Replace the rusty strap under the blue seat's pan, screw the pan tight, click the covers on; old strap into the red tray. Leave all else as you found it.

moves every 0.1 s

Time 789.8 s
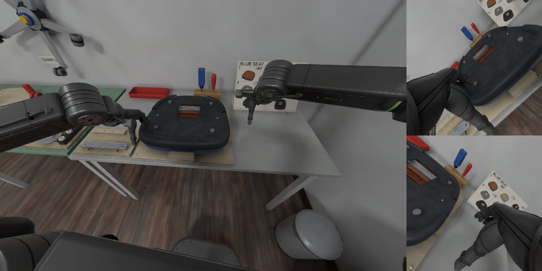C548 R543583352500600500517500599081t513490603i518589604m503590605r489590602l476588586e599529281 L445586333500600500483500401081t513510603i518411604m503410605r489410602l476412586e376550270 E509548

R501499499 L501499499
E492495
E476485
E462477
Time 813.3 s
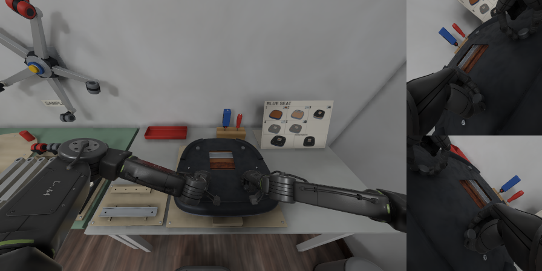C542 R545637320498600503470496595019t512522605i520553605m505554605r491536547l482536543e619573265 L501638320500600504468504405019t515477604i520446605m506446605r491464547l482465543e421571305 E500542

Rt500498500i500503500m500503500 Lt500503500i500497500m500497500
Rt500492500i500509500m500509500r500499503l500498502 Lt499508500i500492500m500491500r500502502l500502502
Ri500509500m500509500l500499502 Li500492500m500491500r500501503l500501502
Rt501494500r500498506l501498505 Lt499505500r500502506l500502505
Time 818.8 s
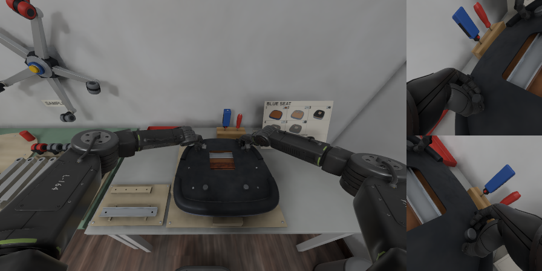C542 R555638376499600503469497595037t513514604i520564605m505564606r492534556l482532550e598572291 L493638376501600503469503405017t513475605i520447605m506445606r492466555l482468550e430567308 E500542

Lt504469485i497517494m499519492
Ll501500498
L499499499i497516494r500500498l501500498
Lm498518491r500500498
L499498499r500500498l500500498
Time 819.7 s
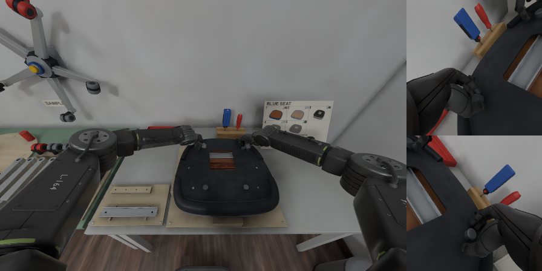C542 R555638376499600503469497595037t512514604i520564605m505564606r492534556l482532550e599572291 L493636376501600503469504405013t513474604i521450605m507447606r492466549l482467545e430566308 E500542

L500493499t501482493i498508497m497512495r500499498
L500494499t502482494
L500496499t502480493l500499499
Lt502477491i498510496m500513494r499499499
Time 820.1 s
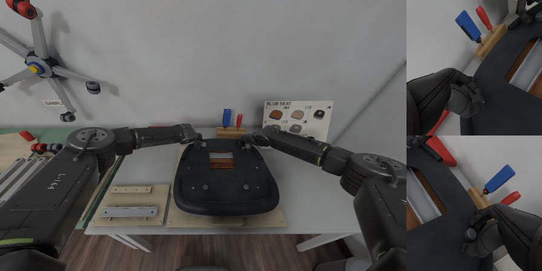C542 R555638376499600503469497595037t513514604i520564605m505564606r492534556l482532550e599572291 L493634376501600503469504405014t513475604i520450605m505447606r492465548l482466543e429565308 E500542

Lt502476490
Lt503475490i498511496m500514494l500499499
Lr500499499
Lt503474489m498514493
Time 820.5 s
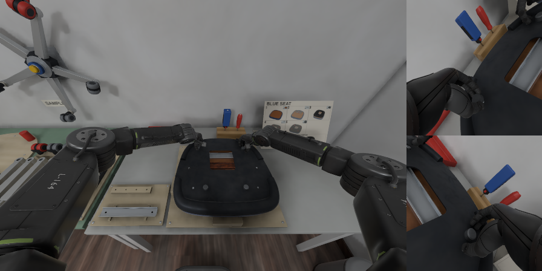C542 R555638376499600503469497595037t513514604i520564605m505564606r492534556l482532550e599572291 L493634376501600503469504405014t513475604i521450605m507447606r491464547l482465542e429565308 E500542

L505499502t502478492i497509497m498513494
R500501499 L516498507t502481493i498507497m499511495
L526499511t502484495i498507498m500510496
L532500513t501485495i499506498m500509496
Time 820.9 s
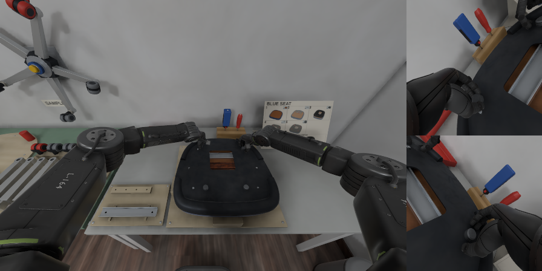C542 R555638376499600503469497595038t513514604i520564605m505564606r492534556l482532550e599572290 L498634379501600503469503405014t513475604i520449605m505447606r491464547l482465542e434566308 E500542

L529505512e540509503
L519512507t501486496m500508497e531510501
R499501498 L509514503t500487496
Li499505498
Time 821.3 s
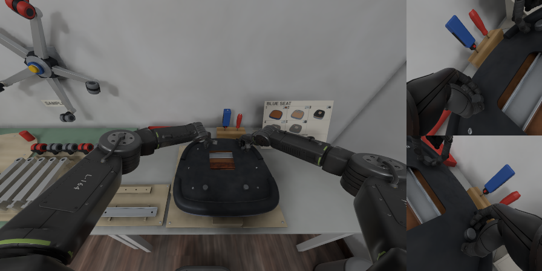C542 R555638376499600503469497595037t513514605i520564605m505564606r492534556l482532550e598572290 L505638382501600503469503405014t513475604i520449605m505447606r491464547l482465542e445568309 E500542

Rt499500500 Lt500488496m500507497
hold
Li499505499
L499501499t500488497
Rt500503500i500497500m500497500
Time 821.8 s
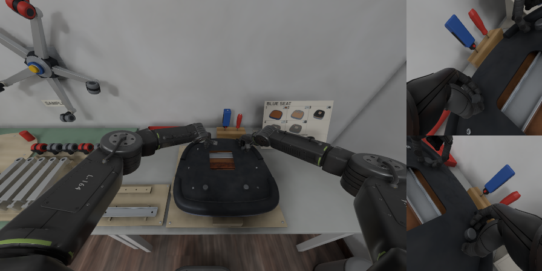C542 R555638376499600503469497595037t513515604i520564605m505564606r492534556l482532550e599572290 L505638382501600503469503405015t513475604i520449605m505447606r491464547l482465542e445569309 E500542

Rt500508500i500492500m500491500 Lt500489497
Rt500512500i500488500m500488500
Rt500512500i500489500m500488500
Rt500510500i500495500m500494500
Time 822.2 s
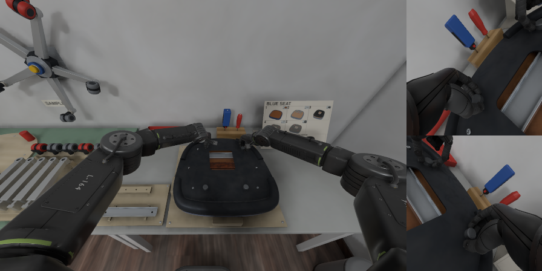C542 R555638376499600503469497595019t513523605i520555606m505554606r492534556l482532550e599572291 L505638382501600503469504405015t513476604i520449605m505447606r491464547l482465542e445569309 E500542

R499501499t500504500i500501500m500500499
Rt500506498i499495499m500495498
Rt502519493i498488496m499488495r500500498l500501499
Rt503529487i497482494m499482492l500500498
Rt504531485i497482493m499482491r500500497
Rt504532485i497482493l501500498
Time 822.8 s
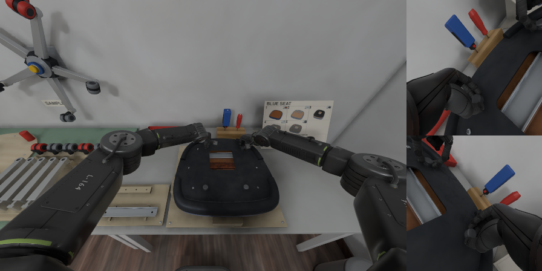C542 R555638376499600503469497595013t513526604i520552605m504552606r492534553l482532548e599572290 L505638382501600503469503405015t513476604i520449605m505447606r491464547l482465542e445569309 E500542

Rm500482491r500500498l501501498
Rr500500498
R500499499t503529486i497484493m502484492r500500498l500500498
R499498499t502527488m505490495r500500498l500500498
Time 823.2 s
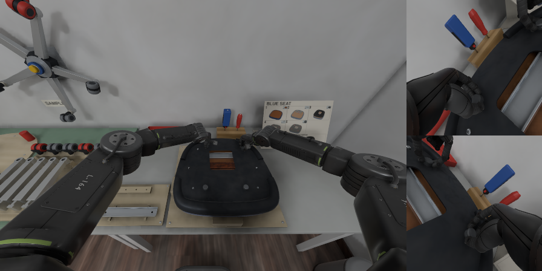C542 R555638376499600503469497595012t514527604i521553606m503550605r492533551l483533546e599572290 L505638382501600503469503405015t513476604i520449605m505447606r491464547l482465542e445569309 E500542

R499496499t502525489i497484494r500500498
R498494499t500523490i496485494m500489495r500500498l500501498
R498492499t502521491i496487495m499490495r500501498
R498491499t503519493i496488496m499490496
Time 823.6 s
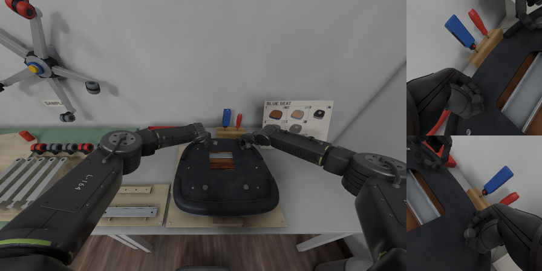C542 R555637376499600503469497595013t511526604i521552605m505551606r492534549l482534544e599572290 L505638382501600503469503405015t512476604i520450605m505447605r491464547l482465542e445569309 E500542

R499492499t503515495i497490497m500492497r500501499l500501499
R499493499t503514496m500493497r500501499
hold
R499497499t502515495
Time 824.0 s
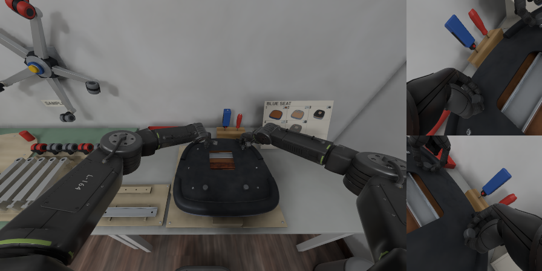C542 R555634376499600503469497595014t512525604i521552606m505551605r492535547l482535543e599571290 L505638382501600503469503405015t512476604i520450605m505447605r491464547l482465542e445569309 E500542

Rt502518494m500492497r499501499
Rt503519493i497489496
Rt503521492i497488495m500491496
Ri497487495r500501500
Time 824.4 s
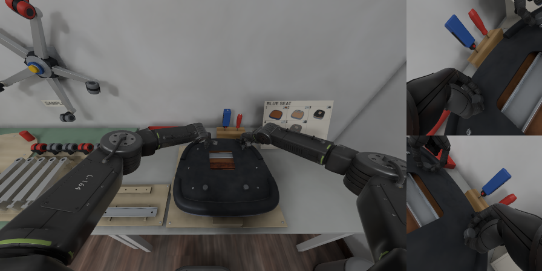C542 R555634376499600503469497595013t512526604i521552606m505551606r491536547l482535543e599571290 L505638382501600503469503405015t512476604i520450605m505447605r491464547l482465542e445569309 E500542

R494499501t503517494i497489496m500492496 Lt501488497m500506498
R484499505t502514496i498490497m500494498 L498499499
R474499510t502513496i498491497m500495498
R467499513t501512497
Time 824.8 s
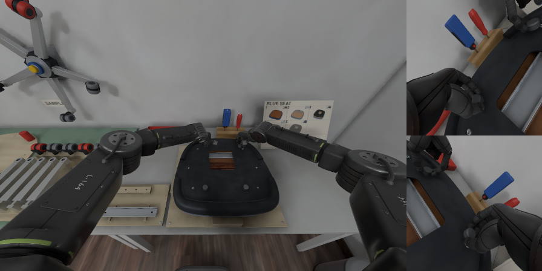C542 R549634378499600503469497595014t513525604i521553606m505551606r491536547l482535543e596571292 L505638382501600503469503405015t513476604i520449605m505447606r491464547l482465542e445569309 E500542

R470503511t501511497m500496498 L499499498
R479509507t501510497i498492497
R489512503t501511497
R495508500m501497499
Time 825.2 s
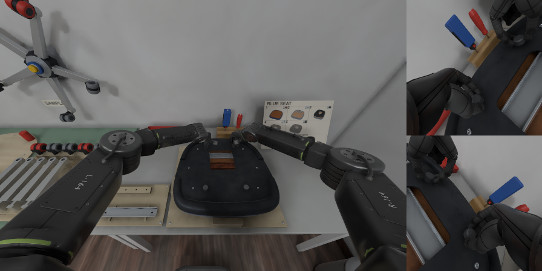C542 R543637381499600503469497595014t513525604i521552605m505551605r491536547l482535543e590573296 L505638381501600503469503405015t513476604i520449605m505447606r491464547l482465542e445569309 E500542

Ri498493498
hold
Rt502510497
hold
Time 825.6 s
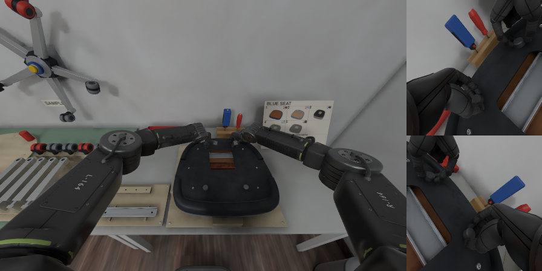C542 R543638381499600503469497595014t513525604i521552605m506551606r491536547l482535543e589574296 L505638381501600503469503405015t513476604i520449605m505447606r491464547l482465542e445569309 E500542

L499499499
hold
Rt500505499i499497499m500498499 Lt501494499i499503499m500503499
Rt499500500i500501500m500499500 Lt500501500i500501500m500501500
